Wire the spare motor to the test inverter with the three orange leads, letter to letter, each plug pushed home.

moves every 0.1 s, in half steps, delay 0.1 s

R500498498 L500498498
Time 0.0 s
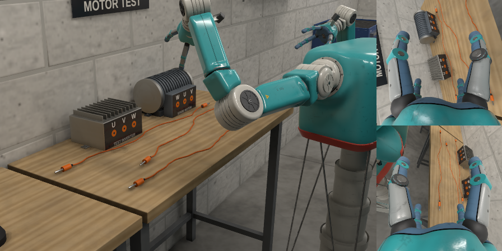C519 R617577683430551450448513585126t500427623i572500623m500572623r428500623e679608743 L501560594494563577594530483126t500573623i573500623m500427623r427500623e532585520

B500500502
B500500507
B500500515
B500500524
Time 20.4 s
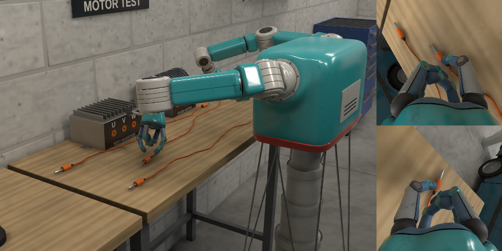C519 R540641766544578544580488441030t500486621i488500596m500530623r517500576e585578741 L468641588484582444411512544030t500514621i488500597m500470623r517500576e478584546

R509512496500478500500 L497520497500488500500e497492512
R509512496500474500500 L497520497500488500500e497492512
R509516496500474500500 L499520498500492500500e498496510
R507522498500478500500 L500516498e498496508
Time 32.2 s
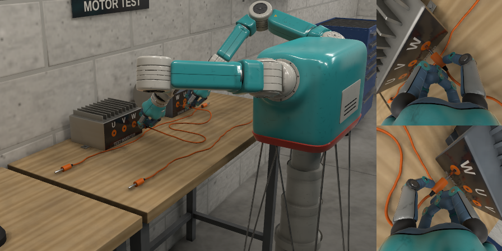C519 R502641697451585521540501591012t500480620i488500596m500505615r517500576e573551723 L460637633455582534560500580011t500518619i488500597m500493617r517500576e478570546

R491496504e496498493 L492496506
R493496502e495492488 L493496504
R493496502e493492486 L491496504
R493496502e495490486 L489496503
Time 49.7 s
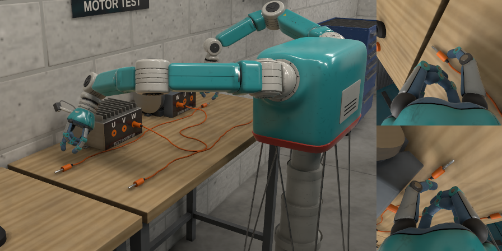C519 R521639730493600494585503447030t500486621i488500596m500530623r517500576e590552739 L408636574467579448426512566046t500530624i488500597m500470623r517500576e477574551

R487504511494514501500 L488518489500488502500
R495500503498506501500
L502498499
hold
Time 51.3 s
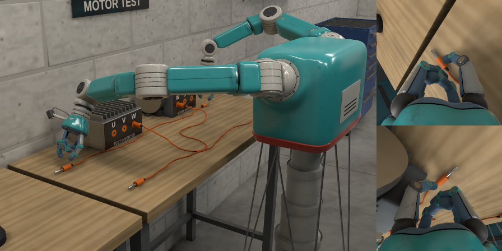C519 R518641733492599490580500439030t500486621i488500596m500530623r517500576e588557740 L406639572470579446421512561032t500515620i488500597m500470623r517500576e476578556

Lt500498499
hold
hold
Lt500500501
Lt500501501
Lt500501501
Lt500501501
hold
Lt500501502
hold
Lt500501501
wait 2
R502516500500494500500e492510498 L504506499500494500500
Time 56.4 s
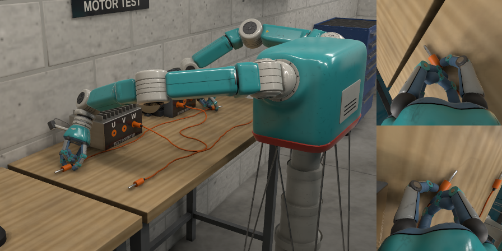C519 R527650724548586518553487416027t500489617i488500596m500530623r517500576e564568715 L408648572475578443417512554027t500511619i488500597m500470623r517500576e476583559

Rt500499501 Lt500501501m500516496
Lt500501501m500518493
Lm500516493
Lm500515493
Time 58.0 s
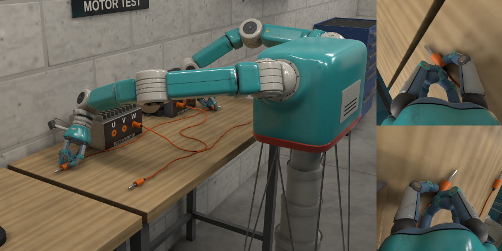C519 R527650724548586518553487416017t500490617i488500596m500520623r517500576e564568715 L408647572475578443417512554011t500518620i488500597m500493617r517500576e476583559

Rt500501499m500483490
Rt500503496m500484490
Rt500503496m500484489
Rt500505495m500485489
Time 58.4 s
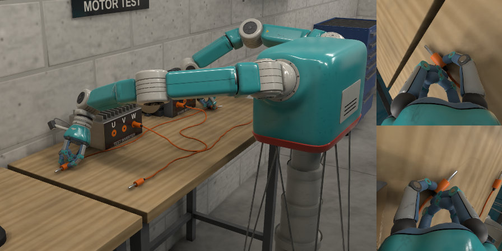C519 R527650724548586518553487416012t500484619i488500596m500509617r517500576e564568715 L408647572475578443417512554011t500518620i488500597m500493617r517500576e476583559

Rt500510494m500486490
Rt500515492
hold
hold
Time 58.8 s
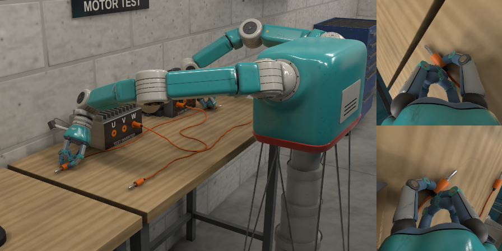C519 R527650724548586518553487416011t500484619i488500596m500508616r517500576e564568715 L408647572475578443417512554011t500518620i488500597m500493617r517500576e476583559

hold
hold
R501482496500492502500 L508482502500506500500
R501470494501482502500e505462497 L515468506502512500500
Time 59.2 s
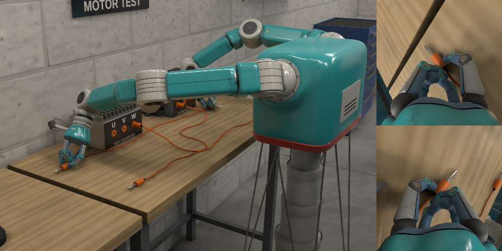C519 R527650724548586518554487417011t500485618i488500596m500509617r517500576e565567716 L408647572474578443417513555011t500518620i488500597m500493617r517500576e476582558

R502466490501474502500e504456493 L523462508502518500500
R503474488500468502500 L526468511502524500500e506464458
R500478492500464502500 L530472513502526500500e509466457
R500478490500464502500 L534476514504528499500
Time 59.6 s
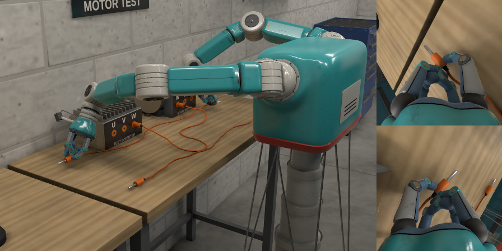C519 R527645722543587526568488428011t500485618i488500596m500509617r517500576e565560715 L412641574467579448425511565011t500518620i488500597m500494616r517500576e477576551

R501480486500464502500 L534478514504528499500
R501480486500464502500t500507496 L535480515502528499500
R501482486499464504500t500509494 L535482517502528499500
R501484486499464504500 L535486515504526499500
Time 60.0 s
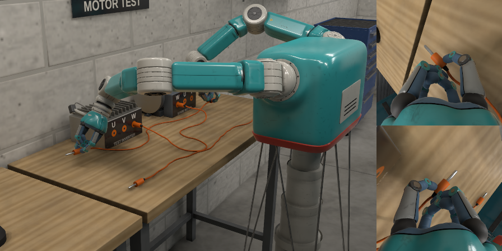C519 R526641720533587536585489449011t500485619i488500596m500510617r517500576e567553714 L418637577457580458440510580011t500518620i488500597m500494616r517500576e479571542

R500484484501464502500t500512493e508470492 L535486515504526501500
R500484482501464502500t500513492e507470489 L535488515502528500500
R500486482500464502500t500515491e508474494 L535488517502528499500
R500488482500464502500 L537490517502528499500
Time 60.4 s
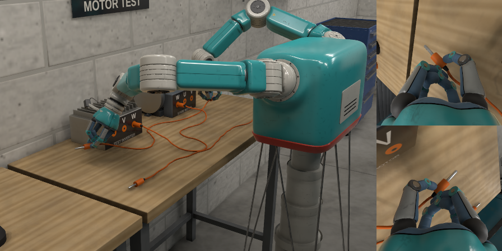C519 R526638717520588543596491474011t500485619i488500596m500509617r517500576e569546713 L425635581449580469458508590011t500518620i488500597m500494616r517500576e482568536

R500490482500464502500 L537490517504528501500
R500490482499464504500 L535492517504528501500
R498490481499464504500 L535492517502528499500
R499492479500464502500 L537492517502528499500
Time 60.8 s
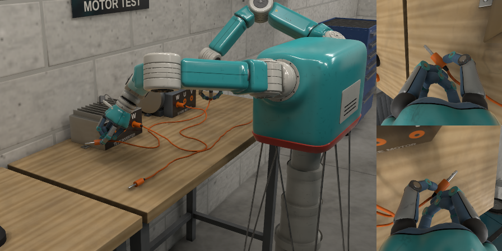C519 R525636713506589546600493501011t500486618i488500596m500510617r517500576e572542714 L433633585444581482478506597011t500518620i488500597m500493616r517500576e485566530

R499492479500464502500e507482496 L537494517504526499500
R498494481500464502500e507482496 L535496517504526501500
R498496481500464502500 L535496517502528500500
R497498481499464504500 L535498517502528499500
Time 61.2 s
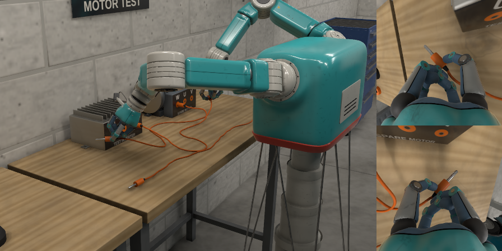C519 R524635709492589545596495528011t500486618i488500596m500510617r517500576e574538713 L440632590442581496499504600011t500518620i488500597m500493616r517500576e487564526

R494500482499464504500 L534498519504528499500
R494500482500464502500 L534498519504528501500
R494502484500466502500 L534500519502528500500
R493506486499466504500 L532502520502528500500
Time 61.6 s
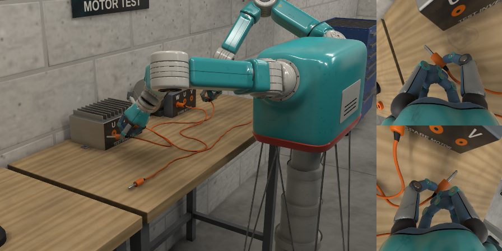C519 R523636705478589540585497553011t500486618i488500596m500511617r517500576e575536714 L447633594442581510520503598011t500518620i488500597m500493616r517500576e490563522

R492510490499464504500 L532502522504528499500
R491510494501464502500 L530504522504526499500e505492497
R490508498501466502500e504504509 L523510522502526500500e500498502
R491508502500468502500e505504512 L515512522502524500500
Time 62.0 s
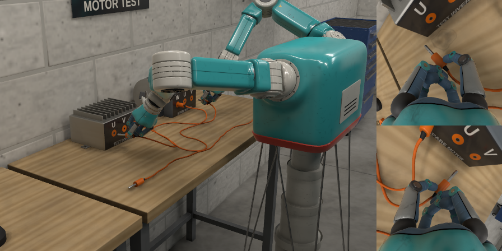C519 R520638703466588533568499574011t500487618i488500596m500511618r517500576e576537717 L454634599446581523540501592011t500518620i488500597m500494616r517500576e491563521

R493506502500476502500 L507512514502518499500
R498504501500486502500 L500508508502512500500
R500500500500494500500
R500498500 L500500500
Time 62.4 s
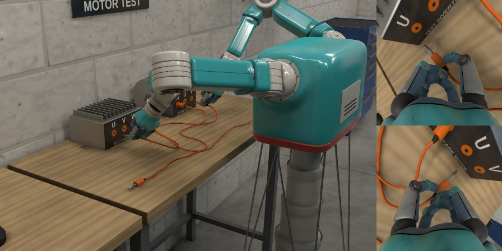C519 R518640703459588526553500585011t500488618i488500596m500512618r517500576e577538719 L456637603449580531552500585011t500518620i488500597m500494616r517500576e490564521

hold
hold
hold
R486498505500496502500 L488496505500508500500
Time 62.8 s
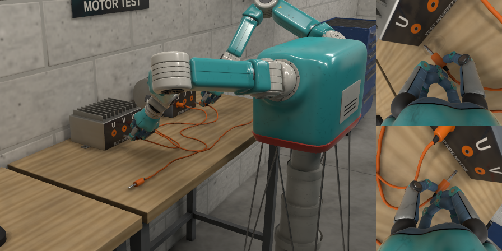C519 R518640703460588525553500585011t500487618i488500596m500511618r517500576e577538719 L455637603449580531553500585011t500518620i488500597m500494616r517500576e490564521

R472498512501490502500 L474496514500516500500
R468500515502488500500 L467498517502518500500
R470498513502490500500 L469498515501516502500
R477498511500494502500 L476498513500510502500
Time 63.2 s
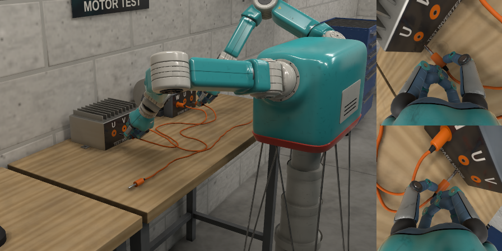C519 R513641705458587524548500588011t500487618i488500596m500511618r517500576e577540720 L451637606453580536560500580011t500518620i488500597m500493616r517500576e490564522

R483498510 L483498510500504500500
R485498511 L487498509
R488496507 L488496507
R493496502 L493496504
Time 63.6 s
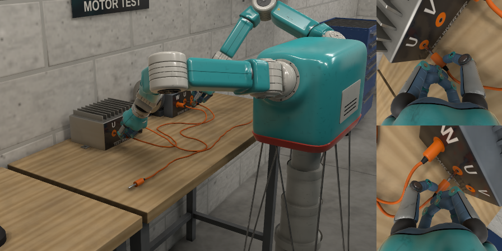C519 R509641708456587522545500589011t500488618i488500596m500512618r517500576e576541720 L446637609454580538564500577011t500518620i488500597m500493616r517500576e488565524

L498496501
hold
hold
R500496500500502498500 L498498501501502502500
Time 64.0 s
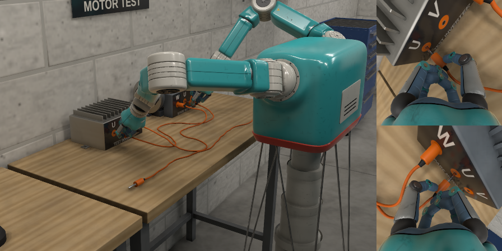C519 R508641708456587522546500589011t500488618i488500596m500512618r517500576e576541720 L445637609454580538564500577011t500519620i488500597m500494616r517500576e488565525

R498496500499506498500 L493498504
R494496501 L491498504500502500500
R493496504e493498488 L493496504500502500500
R493498504e491488477 L491496502
